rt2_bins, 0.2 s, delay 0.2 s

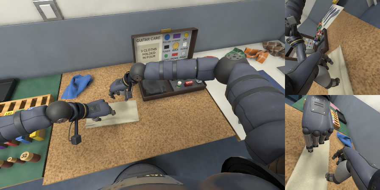R 499 57 78, -1 0 -100, 32 95 0, 33, tips 14 14 124, 15 80 125, 6 44 74, -10 40 66, -21 39 59. L 404 126 75, 22 0 -97, -27 96 -6, 33, tips 15 -14 124, 15 -80 126, 6 -44 74, -10 -40 66, -22 -39 59. Base. Head -8 55. Camera 122 -10 626, 57 -8 -82, -14 -99 0

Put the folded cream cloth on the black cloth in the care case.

0 128 144 117 127 128 139 165 128 128 128 128 128 128 128 128 128 128 128 128 128 128 128 129 124 117 130 127 120 163 128 128 128 128 128 128 128 128 128 128 128 128 128 128 128 128 128 128 128 128
